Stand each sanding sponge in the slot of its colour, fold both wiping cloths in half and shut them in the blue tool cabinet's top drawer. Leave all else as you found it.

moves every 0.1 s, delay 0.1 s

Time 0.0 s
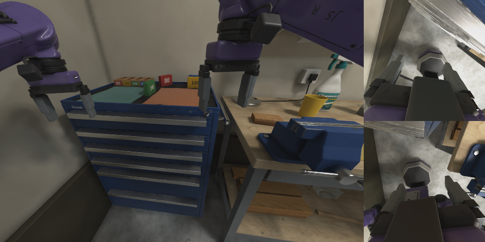C529 R522524319500600500597500523094e575511269 L414540334500600500597500523094e423518257 E487529

hold
R500499500 L500499500
R500497500e500497500 L500497500e500497500
R500493500e500493500 L500493500e500493500
R500489500e501488500 L500489500e500488500
R500485500e501485500 L500485500e500484500
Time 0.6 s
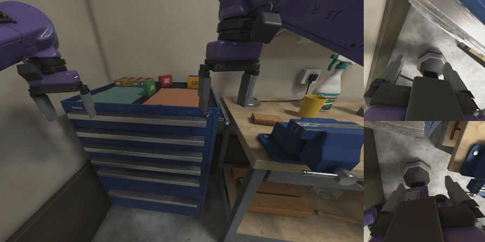C529 R522524319500600500597500523094e575511268 L414540334500600500597500523094e423518257 E487529

R500481500e501481500 L500481500e500481500
R500478500e501478500 L500478500e500477500
R500474499e499475500 L500474500e500476500
R500471499e497473498 L500471500e500476502
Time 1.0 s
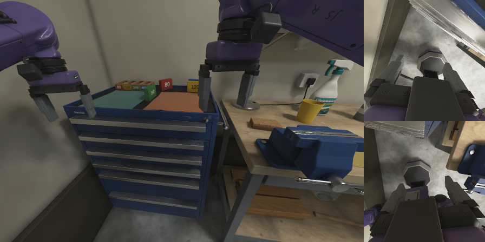C529 R522524319500600500597500523094e575510268 L414540334500600500597500523094e423517258 E487529

R500469500e495473497 L500469500e501477503
R500471500e496473498 L500471500e501477503
R500472500e498474499 L500472500e500476502
R500474500e500475500 L500475500e500475500
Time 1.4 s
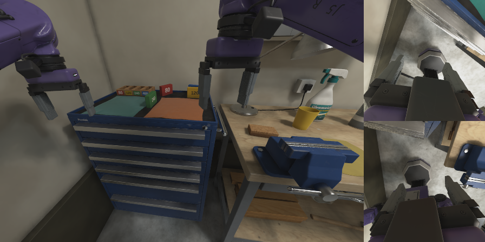C529 R522523319500600500597500523094e574509268 L414538334500600500597500523094e423517259 E487529

R500475500e500475500 L500475500e500475500
R500476500e500475500 L500475500e500475500
R500475500e500475500 L500474500e500475500
R500475500e501475500 L500475500e500474499
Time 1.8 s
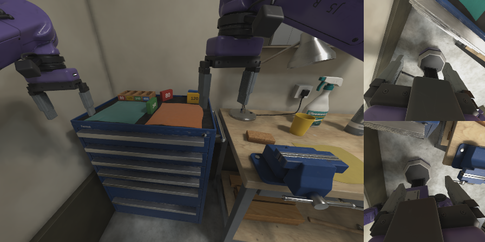C529 R522523319500600500597500523094e573509268 L414538334500600500597500523094e423517259 E487529

R500475500e501475500 L500475500e500474499
R500474500e500475500 L500474500e500475500
R500474500e500475500 L500475500e500475500
R500475500e501475500 L500476500e500475499
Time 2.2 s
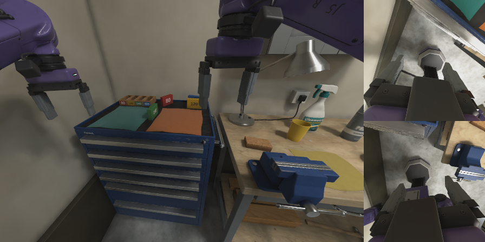C529 R522523319500600500597500523094e573509268 L414538334500600500597500523094e423517259 E487529

R500475500e500475500 L500475500e500475500
R500475500e500475500 L500474500e500475500
R500475500e501475500 L500475500e500475500
R500474499e500475500 L500474500e500475500
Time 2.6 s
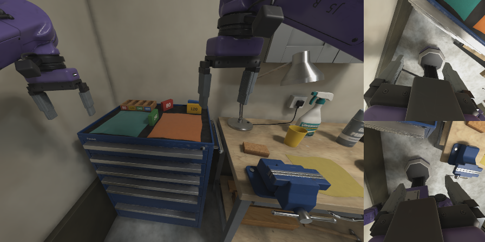C529 R522523319500600500597500523094e573509268 L414538334500600500597500523094e423517259 E487529

R500475499e500475500 L500475500e500475500
R500475500e500475500 L500475500e500475499
R500475500e500475500 L500475499e500475500
R500475500e500475500 L500475500e500475500
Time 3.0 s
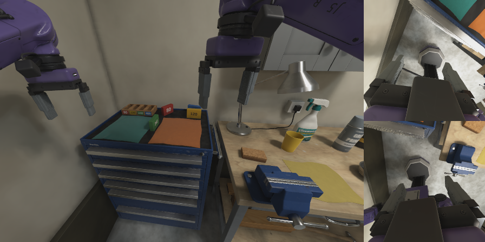C529 R522523319500600500597500523094e573509268 L414538334500600500597500523094e423517259 E487529

R500476500e501475500 L500475500e500475499
R500475500e500475500 L500475500e500475500
R501475500e501475500 L500475500e500475499
R500475500e500475500 L500475500e500475500
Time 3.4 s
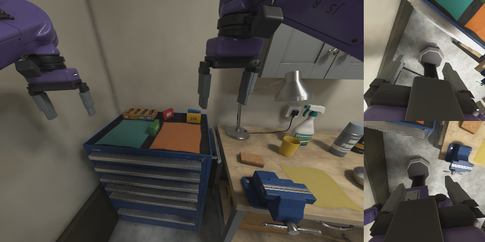C529 R522523319500600500597500523094e573509268 L414538334500600500597500523094e423517259 E487529

R500475500e500475500 L500475500e500475500
R500475500e500475500 L500475500e500475500
R500475500e500475500 L500475500e500475500
R500474499e500475500 L500474500e500475500
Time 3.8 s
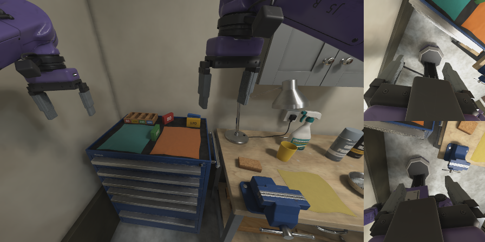C529 R522523319500600500597500523094e573509268 L414538334500600500597500523094e423517259 E487529

R500475499e501475500 L500475500e500474499
R500474500e500474500 L500474500e500474500
R500475500e501475500 L500475499e500474499
R500474500e500475500 L500475499e500475500
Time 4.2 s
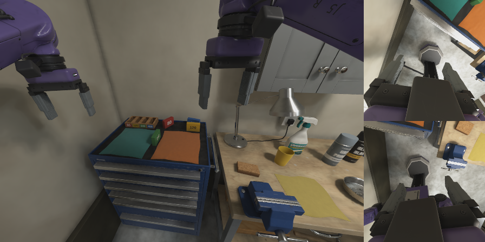C529 R522523319500600500597500523094e574511268 L414538334500600500597500523094e423518259 E487529

R500476500e501476500 L500476500e500475499
R500475500e500475500 L500475500e500475500
R500476500e502475501 L500476500e500474499
R500478500e504476502 L500478500e500473497
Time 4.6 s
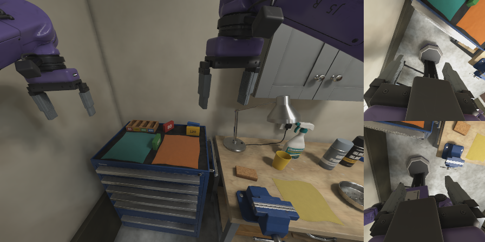C529 R522523319500600500597500523094e574511268 L414538334500600500597500523094e423518258 E487529

R500482500e506479503 L500482500e499474496
R500486500e504484502 L500486500e500480497
R500490500e501489501 L500490500e500488499
R500494500e500494500 L500493500e500494500
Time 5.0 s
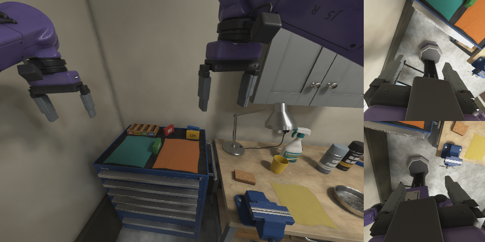C529 R522525319500600500597500523094e575511269 L414540334500600500597500523094e423517257 E487529

Le500498500
hold
hold
E501501
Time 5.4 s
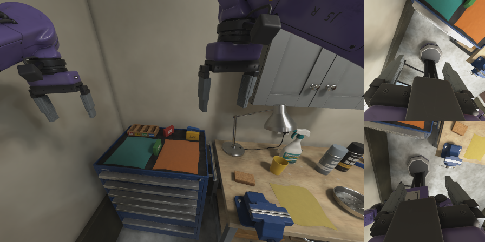C529 R522525319500600500597500523094e575511269 L414540334500600500597500523094e423518257 E487529

E517509
E545525
E577543
E596554
E595553
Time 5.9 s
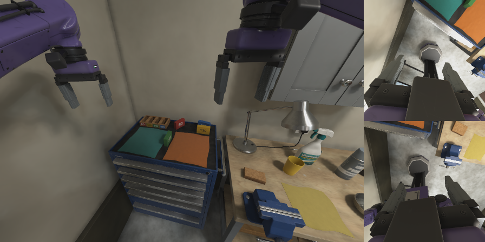C535 R539522313500600500600500504094e582509254 L436537349500600500600500504094e430515272 E498535

E571540
hold
hold
hold
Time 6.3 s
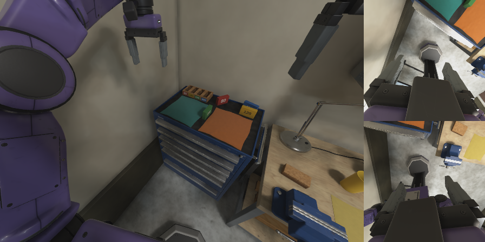C545 R562519299500600500597500475094e585506230 L474534364500600500597500474094e446512292 E515545

hold
hold
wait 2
B503500501
B512500505
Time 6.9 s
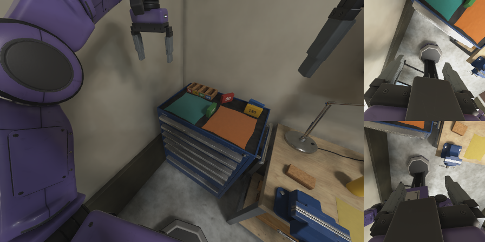C545 R562519299500600500597500474094e586505230 L474534364500600500596500474094e446512293 E515545

B525500509
B538500514
B548501518
L501504507 B556501522
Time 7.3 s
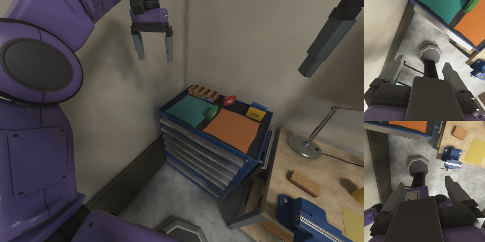C545 R562518299500600501597500474094e585506231 L475533364500600501596500474094e446512293 E515545

B562501523
B566501524
L499499499 B568502526
B566502525
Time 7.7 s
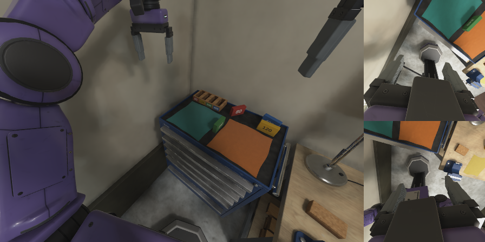C545 R562519299500600500597500474094e586505235 L474534364500600500596500474094e446512295 E515545

B562501522
B555501519
B546501517
B535501514
